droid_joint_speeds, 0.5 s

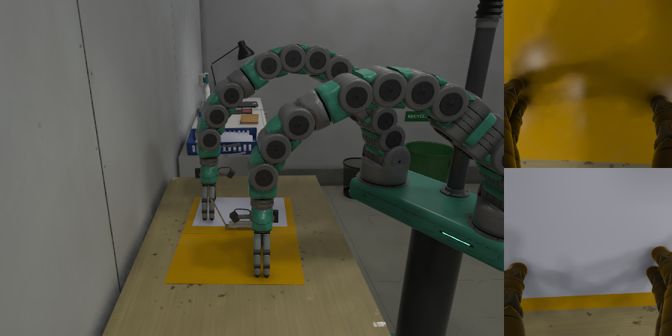R joints 15 15 5 20 -8 19 -74, 639 -422 21, 0 0 -100, 55 84 0, 126, tips 0 -75 146, 12 73 147, -12 72 148. L joints -28 18 1 16 -1 21 84, 652 -91 15, 0 0 -100, -54 -84 0, 126, tips 0 75 146, 12 -74 147, -12 -74 147. Camera 1152 672 610, -49 -80 -35, -85 53 0

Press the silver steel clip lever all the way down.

[-0.10, -0.01, -0.03, -0.07, 0.07, 0.11, 0.09, 0.00, 0.000, -0.002, -0.001, 0.000, 0.000, 0.000, 0.000, 0.002, -0.001, 0.00, 0.00, 0.00, 0.00, 0.00, 0.00, 0.00, 0.00, 0.000, 0.000, 0.000, 0.000, 0.000, 0.000, 0.000, 0.000, 0.000]
